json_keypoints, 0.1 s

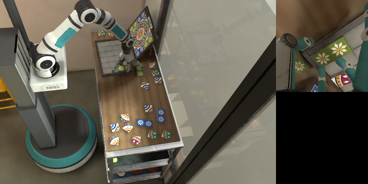R 573 144 73, 1 -9 -100, -5 99 -9, 63, tips 0 -40 146, 106 -34 135, 24 32 146, -23 32 146, -106 -34 135. Base. Camera 313 -1005 1539, 17 52 -83, 98 -18 9
{"arm": {"points": [571.3, 154.7, 192.2, 574.8, 102.1, 76.6, 570.3, 184.9, 68.8], "thumb": [0.0, -39.8, 146.3], "index": [106.1, -34.2, 134.7], "middle": [23.5, 32.3, 146.2], "ring": [-23.2, 31.6, 146.3], "little": [-106.0, -34.2, 134.7]}, "base": [0.0, 0.0, 0.000]}

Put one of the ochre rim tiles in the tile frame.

{"arm": {"points": [589.2, 96.6, 202.3, 591.7, 46.0, 85.8, 587.9, 129.2, 79.5], "thumb": [0.0, -40.1, 146.3], "index": [112.1, -36.2, 129.7], "middle": [23.7, 32.4, 146.2], "ring": [-23.3, 31.8, 146.2], "little": [-112.0, -36.2, 129.7]}, "base": [-0.2, -0.1, 0.000]}
